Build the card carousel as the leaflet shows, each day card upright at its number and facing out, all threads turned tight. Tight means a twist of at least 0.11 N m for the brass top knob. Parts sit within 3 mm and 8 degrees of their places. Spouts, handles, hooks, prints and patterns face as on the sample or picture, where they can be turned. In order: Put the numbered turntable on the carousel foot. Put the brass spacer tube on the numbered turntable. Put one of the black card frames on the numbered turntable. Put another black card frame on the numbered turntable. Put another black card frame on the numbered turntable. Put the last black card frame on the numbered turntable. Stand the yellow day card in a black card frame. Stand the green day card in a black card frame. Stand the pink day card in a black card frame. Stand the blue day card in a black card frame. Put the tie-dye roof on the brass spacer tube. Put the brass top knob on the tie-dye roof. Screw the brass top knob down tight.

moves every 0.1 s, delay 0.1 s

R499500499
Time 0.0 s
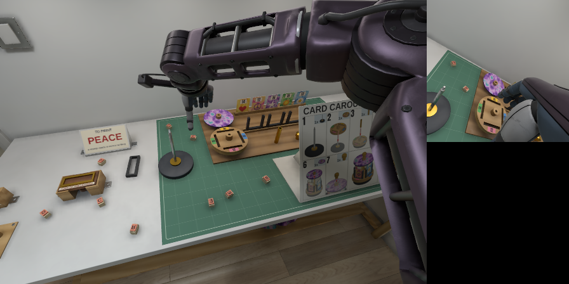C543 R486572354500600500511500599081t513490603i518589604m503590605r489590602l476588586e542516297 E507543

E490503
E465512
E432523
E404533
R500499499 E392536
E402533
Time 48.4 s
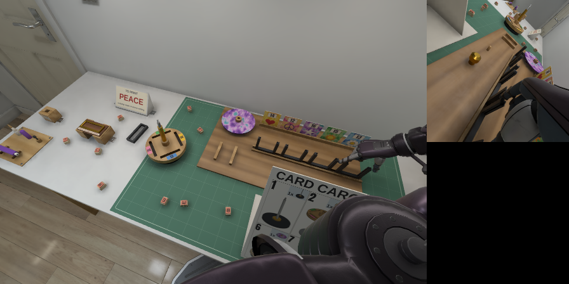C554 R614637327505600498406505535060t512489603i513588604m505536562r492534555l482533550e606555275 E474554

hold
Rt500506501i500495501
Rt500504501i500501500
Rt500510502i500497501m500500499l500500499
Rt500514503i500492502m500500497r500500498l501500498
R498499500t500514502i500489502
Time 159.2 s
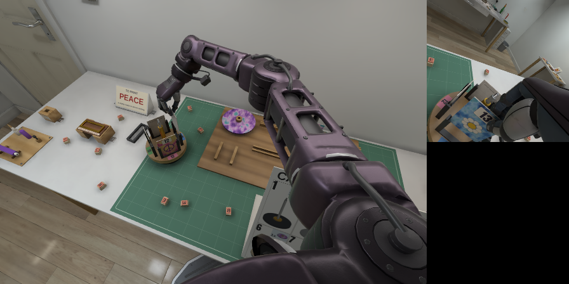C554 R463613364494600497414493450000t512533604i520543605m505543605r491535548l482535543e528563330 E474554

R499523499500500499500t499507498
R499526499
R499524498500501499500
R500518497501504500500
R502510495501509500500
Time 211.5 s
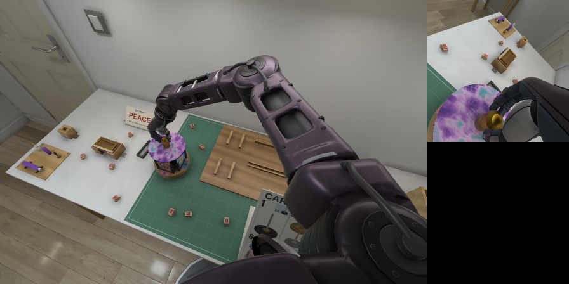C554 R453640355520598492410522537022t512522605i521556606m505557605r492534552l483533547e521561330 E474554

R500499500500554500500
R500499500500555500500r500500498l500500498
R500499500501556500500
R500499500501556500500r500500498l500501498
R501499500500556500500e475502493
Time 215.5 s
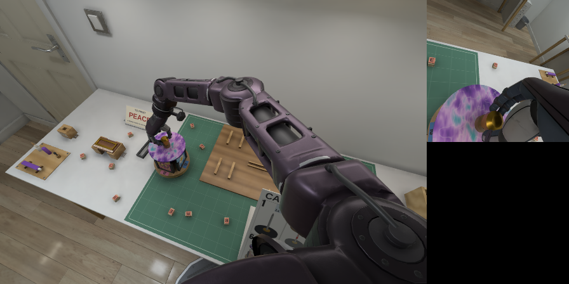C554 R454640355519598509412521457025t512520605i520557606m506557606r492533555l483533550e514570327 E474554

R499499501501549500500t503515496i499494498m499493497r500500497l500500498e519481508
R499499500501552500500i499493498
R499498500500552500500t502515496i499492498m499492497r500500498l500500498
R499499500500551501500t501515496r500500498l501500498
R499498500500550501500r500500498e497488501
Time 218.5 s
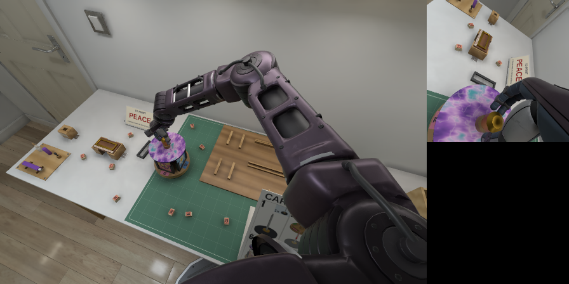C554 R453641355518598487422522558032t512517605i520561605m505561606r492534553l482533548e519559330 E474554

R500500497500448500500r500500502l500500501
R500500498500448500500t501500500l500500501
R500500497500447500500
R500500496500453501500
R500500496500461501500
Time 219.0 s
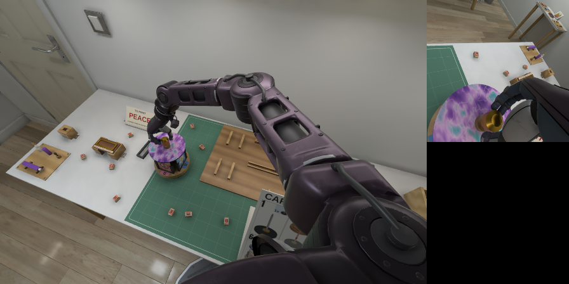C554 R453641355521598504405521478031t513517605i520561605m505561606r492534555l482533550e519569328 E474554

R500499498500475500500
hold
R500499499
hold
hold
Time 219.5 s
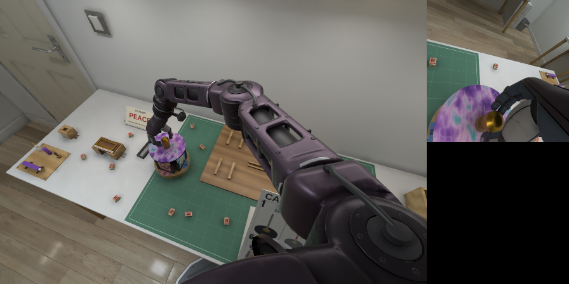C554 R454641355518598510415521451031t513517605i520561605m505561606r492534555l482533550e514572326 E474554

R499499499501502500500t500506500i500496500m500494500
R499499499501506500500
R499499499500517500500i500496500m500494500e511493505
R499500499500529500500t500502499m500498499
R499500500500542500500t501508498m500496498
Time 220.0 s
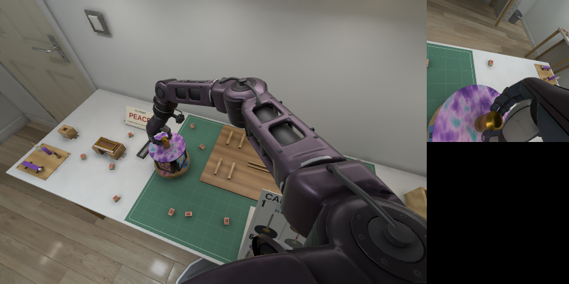C554 R454640355520598507409521465025t512520605i520557605m506557606r492534555l482533550e516571327 E474554

R499499501501550500500t502514497i500496499m499494498r500500498l500500498
R500499500500552500500t503517495i499494498m499492497e508474506
R499499500500550500500t502516496r500500497l501500498
R499499500500550500500i499493498m500491497l501501498e494481502
R499498500500551500500r500500498
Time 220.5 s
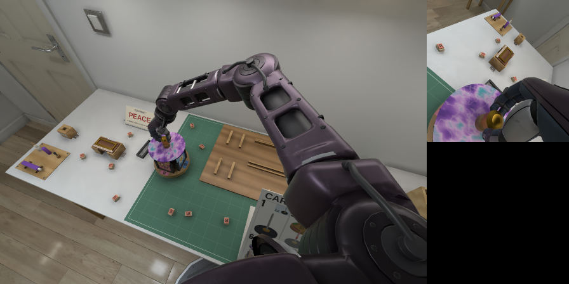C554 R453640355520598491412522542023t513522604i520557605m505557605r492534553l482533548e521560330 E474554

R500498500500554500500r500500498l500500498
R500498500500557500500
R500498500501559500500r500500498l500500498e479502496
R500498500501561500500
R500498500501560500500t503516496r500500498l500501498e474505492
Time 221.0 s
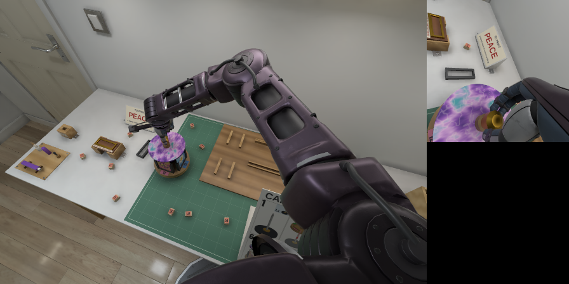C554 R453640355505598479480521596023t512521605i520556605m505556605r492534550l482534545e515558329 E474554

R500498499500553500500
R500498499500541500500
R500498499500525500500r500501499l500501499
hold
hold
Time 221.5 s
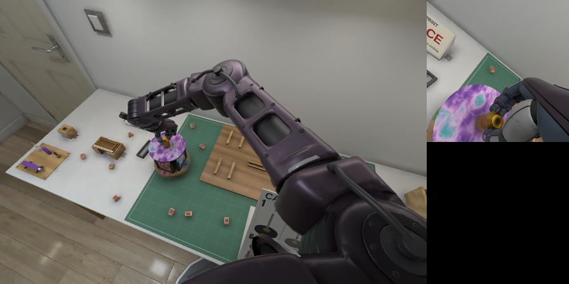C554 R454640356491598482546520587022t512521605i520556605m505556606r492534548l482535543e506561326 E474554

hold
R498498499499498500500t502509498i500497499m500496498
R498498499499494500500t499500500i500499500m500499500
R498499499499483500500t500498500i500502500m500502500
R498499499500470500500t500496500i500504500m500504500e514491505
R498499499500455500500i500504500
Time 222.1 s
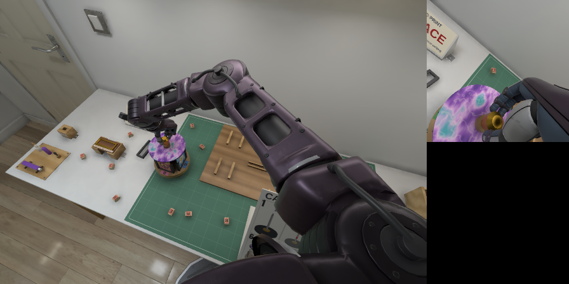C554 R454640356492598481538521590025t511519605i520557605m505558606r492534548l482535543e507561326 E474554

R498499498499445500500i500501500
R498500497499440500500i500501500m500501500r500500502l500499501e523495507
R499500497499439501500t501500500r500499505l500498504
R499500497500442501500l500499503
R499499497500446500500l501499504
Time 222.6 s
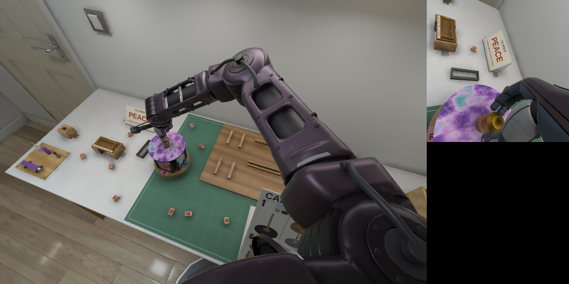C554 R453639355511598481453522586031t512517605i520560605m505561606r492534550l482534544e517557329 E474554

R499500497500449500500r500500502l501499503
R499500498500450500500r500500502l501499503
R499500497500449500500
R500500497500446500500r500500502l500500501
R501500497500444500500
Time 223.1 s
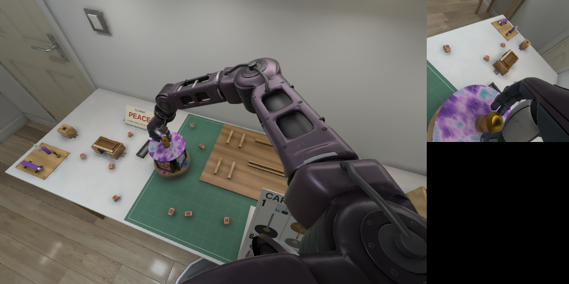C554 R453639355521598496404522518031t512517605i520561605m505561606r492533554l482533549e521564329 E474554

R501500497500449501500
R500499497500458501500
R500499497500475500500
hold
hold
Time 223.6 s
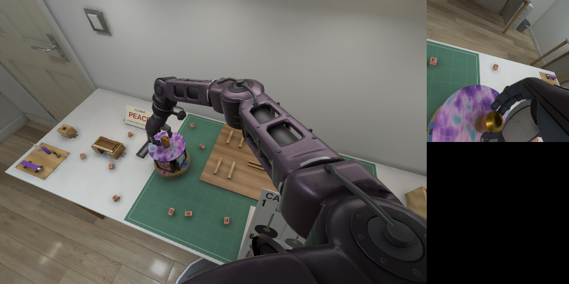C554 R454640355518598510417520448031t512517605i520561605m505561606r492533555l482533550e513571326 E474554

hold
hold
R499500499500502500500t500506500i500496501m500494500
R499500499500506500500
R499500499501515500500t500506499i500496500m500494499
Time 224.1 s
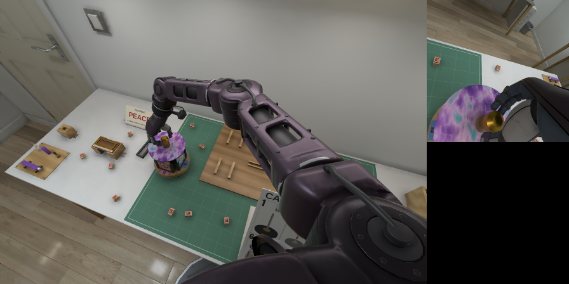C554 R454640355518598511417521448029t512518605i520560605m505560606r492533555l482533550e513571326 E474554

R499499500501526500500i500499499m500498499
R499499500501539500500t501510498i499497499m500496498r500501498l500500499e520488507
R499499501500548500500t502515496i499494498m500493497r500500497l500500498
R499499500500552500500t502516496l501500498
R499499500500552500500i499493498m499491497r500500498l501500498
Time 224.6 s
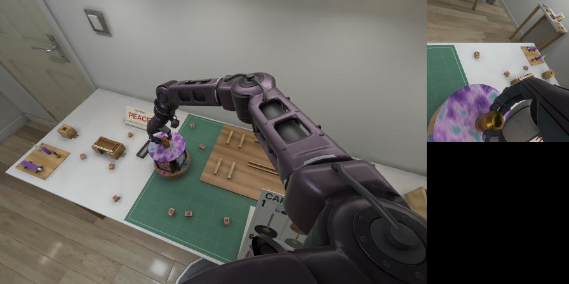C554 R453640355522598502403522493023t512521605i520557605m506557605r492534554l482533549e520568328 E474554

R499498500500552500500r500500498l501500498
R499498500500552500500r500500498l500500498e492483502
R499498500500552500500t503516496r500500498l500500498
R500498500501553500500
R500498500501554500500r500500498l500501498
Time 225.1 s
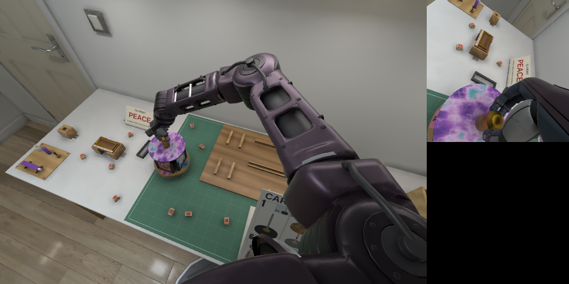C554 R453640355515598485432522570022t512521605i520557605m505556605r492533551l483533546e520560330 E474554

R500498500501555500500e482502495
R500498500500555500500
R500498500500554500500m500492497r499501499l500501499
R500498500500548500500e477506493
R500498500500539500500
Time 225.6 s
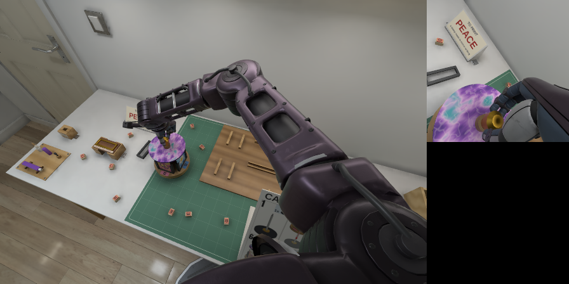C554 R453641355497598479513521597022t512521605i520556605m505556605r492534549l482534544e511563328 E474554

R500497499500525499500
Rr500501499l500501499
hold
R499498499500501500500
hold
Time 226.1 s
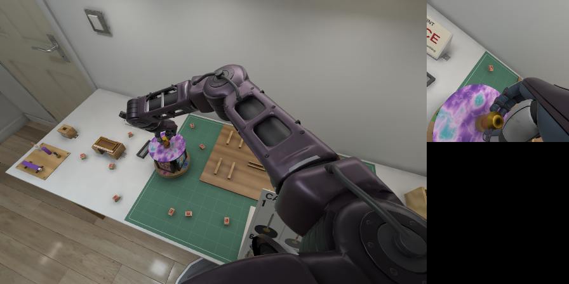C554 R454640356491598482547520586022t511521605i520556605m505556605r492535547l482535543e506564326 E474554

hold
R499498500499498500500t502510498i500497500m500495499r500501500
R499498500499494500500t500502500i500499500m500499500r500501500
R498498499500483500500t500498500i500502500m500502500r500499500
R498498499500471500500t500497500i500504500m500504500r500499500
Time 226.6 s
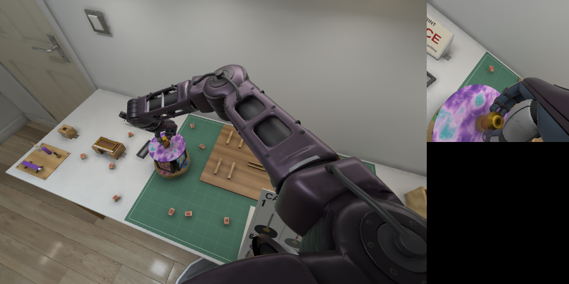C554 R454640356491598482545520587024t511520605i520556605m505557606r492536547l482535543e506564326 E474554

R498499499499457500500t500497500i500505500e520491507
R499500498499447500500i500501500
R499500497499442500500t500498500m500501500r500500501l500499501
R499500497499441500500i500499500e523496505
R498499497499443500500t501500499i500501500r500499503l501498502
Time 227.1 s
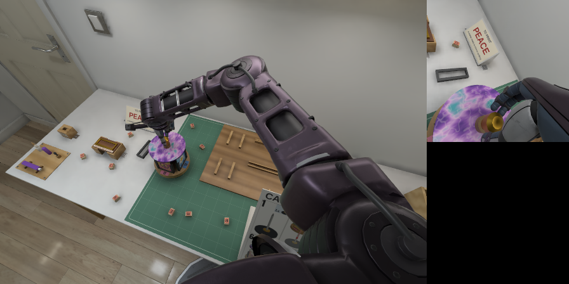C554 R453640355506598480476521595031t511517605i520559605m505561606r492535547l482535543e516561329 E474554

R499500497500445501500l501499504
R499500497500447501500m501500499r500499505l500499503
R500500498500449500500t501501500i500501500r500500504
R499499497500449500500r500500503l500500501
R500500497500447500500r500500502l500500501
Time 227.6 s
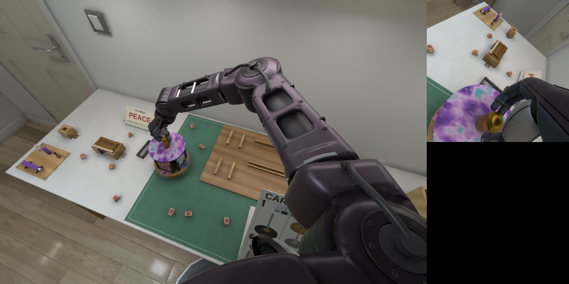C554 R453640355520598492410521538031t512517604i520560605m505561605r492533553l482533547e522563330 E474554

R500500496500447500500r500500502l500500501
R500500497500453500500l500500501
R499499497500463501500l500500501e480507494
R500500498500480501500l501500502
R500499498501492500500
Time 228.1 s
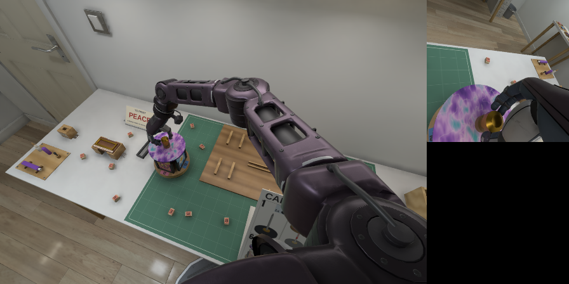C554 R453640355519598507410521462031t513518604i520561605m505561605r492534555l482533548e516571327 E474554

hold
R500499499
hold
hold
R499500499500502500500t500505500i500496500m500496500
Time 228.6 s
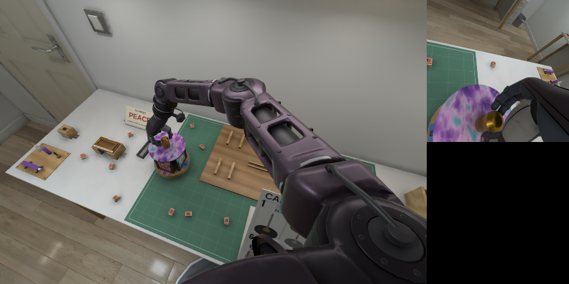C554 R454640355519598509413521456031t513518604i520561605m505561605r492534555l482533550e515571327 E474554

R500499499500505500500
R500499499500506500500i500496500m500496500
R500499499500508500500t500499500i500496500m500496500
R499500499500517500500t501507499i500497500m500496499
R499499500500529499500t502517495i499494498m499493497r500500498l500500498
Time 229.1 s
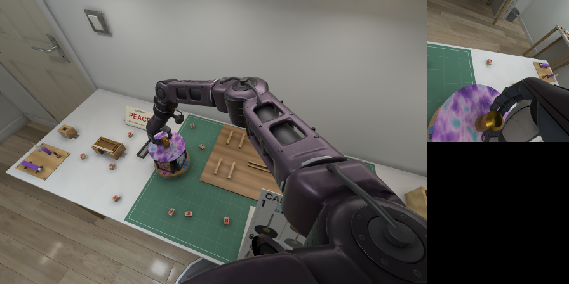C554 R453640355519598507409521465025t512519605i520557605m506557605r492534555l482533550e516571327 E474554

R500499500501541500500t503524492i499492497m499491496e516485507
R499499500501547500500i499491497r500500497
R499498500500550500500i499490497m500489496l500500498
R499498500500550500500r500500498
R499499500500551500500i498489497r500500498l500500498e500494501
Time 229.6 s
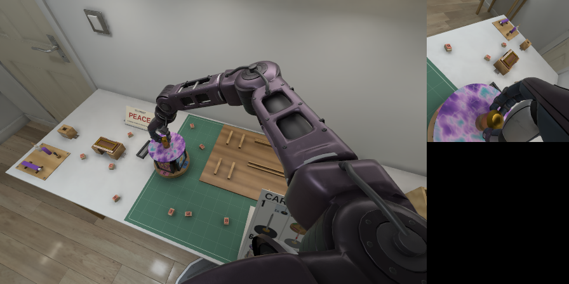C554 R453641355520598493408522534022t513522604i521557605m505557605r492534552l482533547e521564329 E474554

R499498500500555500500
R500498501500558500500r500500498l500501498
R500498500501552500500
R499498500501544500500i498490497r500500498l500501498
R500498500500536500500
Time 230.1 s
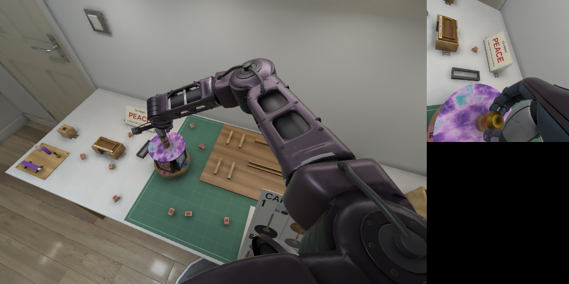C554 R453640355507598480467521592022t510522604i520555605m506557605r492533550l482534544e519563329 E474554

R500498500500532500500t507523493i498492498r500501498e485500497
R501498500500527500500
R501497500500521499500t510523493l500501499
R501498499500512499500
R500498499t512524492r499501499
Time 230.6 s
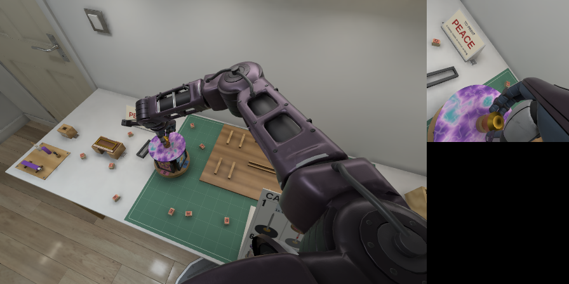C554 R454640356498598479510521597021t507522604i520554605m506557605r492534548l482535543e514563328 E474554

hold
Rt513523493
hold
R500498499500507500500
R501498499500516500500e490499498
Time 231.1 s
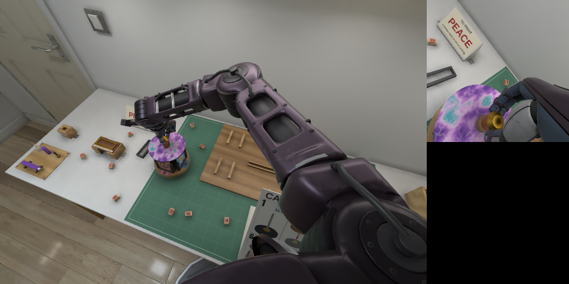C554 R453640355498598480512521597022t509522604i520555605m506557605r491535547l482536542e513564328 E474554

R501498499500523500500t512522493m499490496r500501500e486494496
R501498499500526500500t513521493
R499498499500521500500i498493498m499491497
Rm499492497
hold
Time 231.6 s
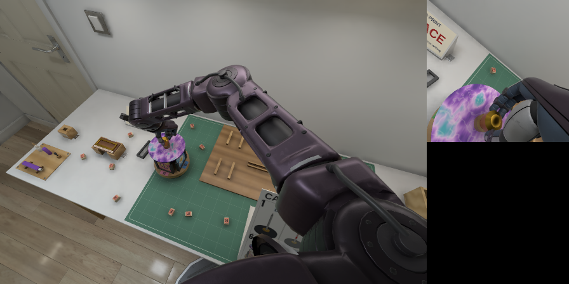C554 R454641356491598482543521588021t509522604i520556605m505555604r491536547l482536542e508564326 E474554

hold
hold
R499499500
hold
Ri498491497m500494498
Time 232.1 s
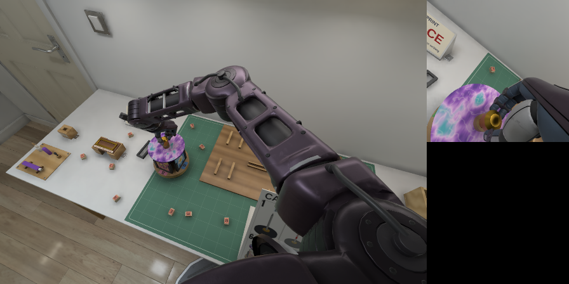C554 R454641356491598482544520588021t510522605i520556605m505554604r491536547l482536542e507564326 E474554

hold
hold
Rt512523492i498489497
hold
hold
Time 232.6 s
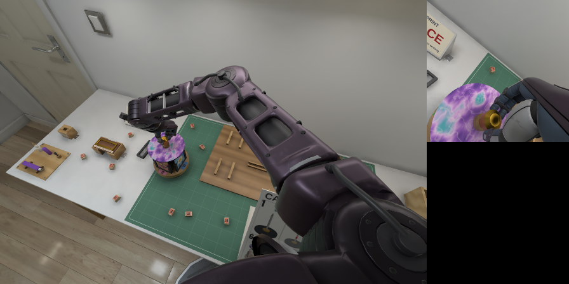C554 R454641356491598482544520588021t512522605i520556605m505554604r491536547l482536542e507564326 E474554

hold
hold
hold
hold
Rt510521493i498489497
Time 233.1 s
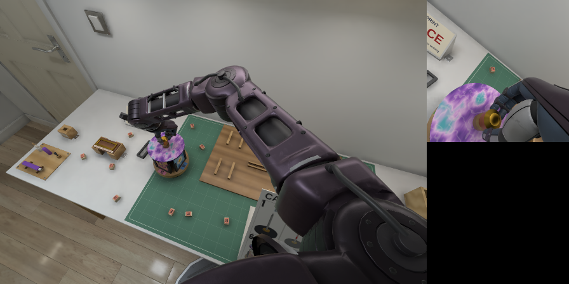C554 R454641356491598482544520588021t512522605i520557605m505554604r491536547l482536542e507564326 E474554

Rt505510498i499495499m500498500
R498499499499499500500t499500500i500501500m500501500
R498499500499498500500t500498500i500502500m500503500
R497499499500496500500t500496500i500504500m500505500
R497499499500490500500i500504500
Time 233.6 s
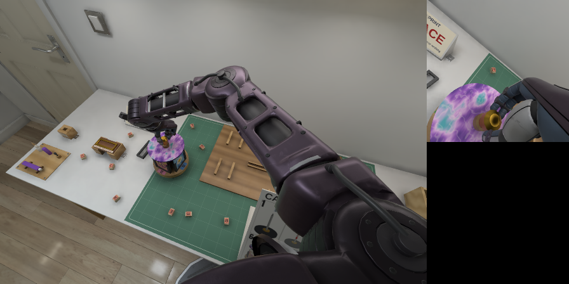C554 R453641356491598481542521588025t511519605i520558605m505556604r491536547l482536542e507564326 E474554

R498499499500482500500i500502500
R499499499500473500500e513493505
R499500498500468500500m500501500r500500503l500499503
R499500498500469500500r500499503
R499499498500475500500m500502501r500498506l500499504
